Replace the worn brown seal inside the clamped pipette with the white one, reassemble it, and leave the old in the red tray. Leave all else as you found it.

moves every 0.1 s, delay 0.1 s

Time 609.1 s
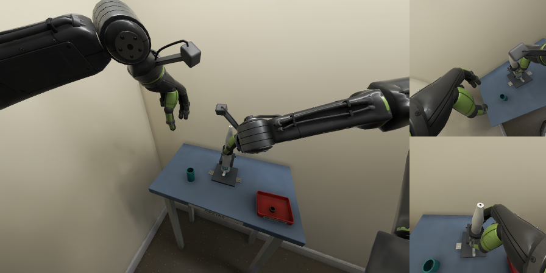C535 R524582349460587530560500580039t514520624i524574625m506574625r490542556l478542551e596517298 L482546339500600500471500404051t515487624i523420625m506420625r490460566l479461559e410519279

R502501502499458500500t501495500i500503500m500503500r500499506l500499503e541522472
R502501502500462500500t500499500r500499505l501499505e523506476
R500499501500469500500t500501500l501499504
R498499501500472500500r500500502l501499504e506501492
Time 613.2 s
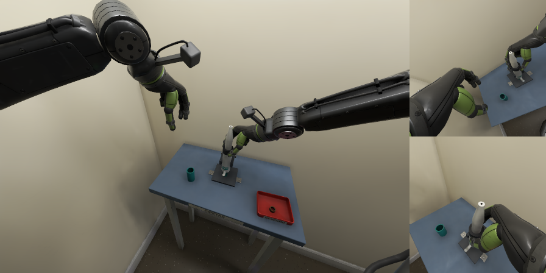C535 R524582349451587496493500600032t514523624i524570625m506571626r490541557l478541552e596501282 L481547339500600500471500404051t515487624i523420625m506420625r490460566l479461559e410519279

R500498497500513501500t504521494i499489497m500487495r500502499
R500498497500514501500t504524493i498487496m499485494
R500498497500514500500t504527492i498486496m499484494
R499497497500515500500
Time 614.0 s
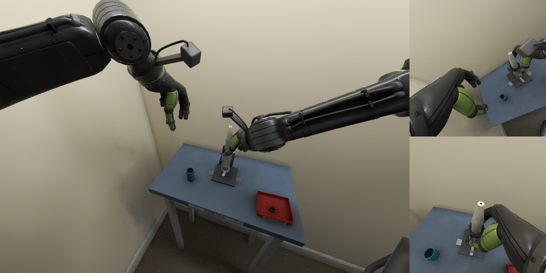C535 R523583348458587526553500585032t514524624i524570625m506571626r490543556l478542551e592503287 L481546339500600500471500404051t515487624i523420625m506420625r490460566l479461559e410519279

R499497497500516500500e489506514
hold
Rt504525493m500485495
hold
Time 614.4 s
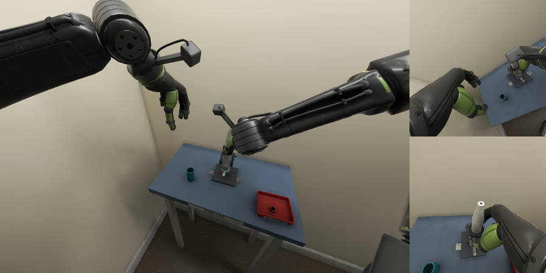C535 R523582348464587534569500572032t514523624i524570625m506571625r490543556l478542551e586504294 L482546339500600500471500404051t515487624i523420625m506420625r490460566l479461559e410518279

Rt503523493i498488497m499487495
Rt501510498i499495499m499494498
R500497498500499500500t500499500i500501500m500501500e507506503
R500497498500493500500t500497500i500503500m500503500e521518504
R501498499500484500500t500496500i500504500m500504500e536529501
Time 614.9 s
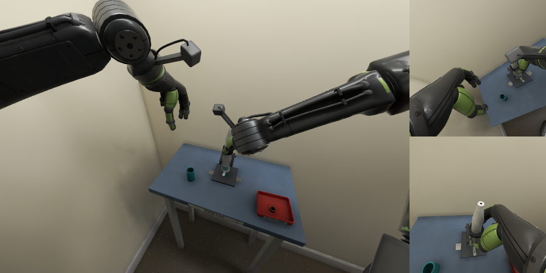C535 R524582348464587534569500573034t514522624i524571626m506572626r490543556l478542551e587505295 L482546339500600500471500404051t515487624i523420625m506420625r490460566l479461559e410519279

R502499501500472500500t500492500i500507500m500507500r500498503l501498502
R502500503500461500500t500494500r500497504l501497503e550536481
R501500503500460500500i500503500m500502499r500498506l500499504
R500500502500466500500l500499503
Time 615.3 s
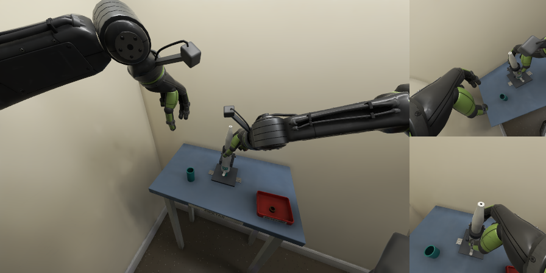C535 R524582349454587517535500594048t514516624i524578626m506579626r490541558l479540553e606519291 L482546339500600500471500404051t515487624i523420625m506420625r490460566l479461559e410519279

R499499501500471500500t501500500r500500502
R499499501500472500500r500500502l500500502
R500499502500472500500r500500502
R500499502500473500500r500500502l501500502
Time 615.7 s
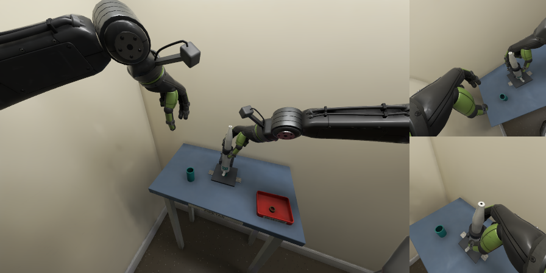C535 R523582349451587494489501599049t515515624i524579626m506578625r490540562l478539556e613525287 L481546339500600500471500404051t515487624i523420625m506420625r490460566l479461559e410519279

R499499501501474500500r500500502l501500502
R498499501501473500500r500500502
R498499501500468500500l500500502
R498499500500464500500
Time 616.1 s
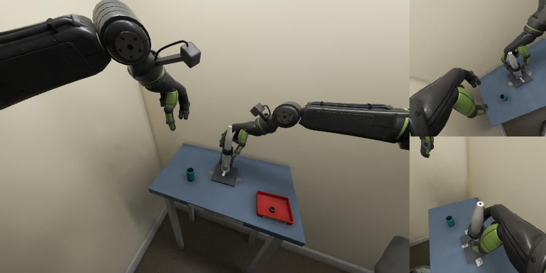C535 R523582350457587475451500587049t515515624i524579626m506578625r490540565l479539558e613533291 L481546339500600500471500404051t515487624i523420625m506420625r490460566l479461559e410519279

R497499500500466500500
R496499500500471500500e478502523
R497498499500481501500e483498515
R499498498501491501500
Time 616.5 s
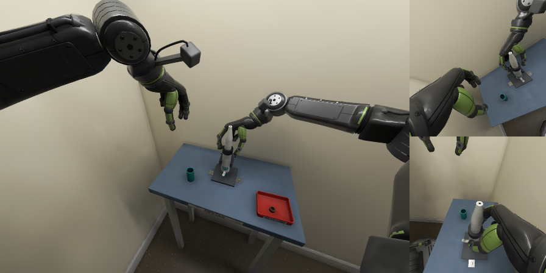C535 R523582349474587458416501554049t515515624i524579626m506578625r490540566l479539560e606537301 L481546339500600500471500404051t515487624i523420625m506420625r490460566l479461559e410519279

R500499498
hold
hold
R499499499500500499500t500505500i500494500m500496500
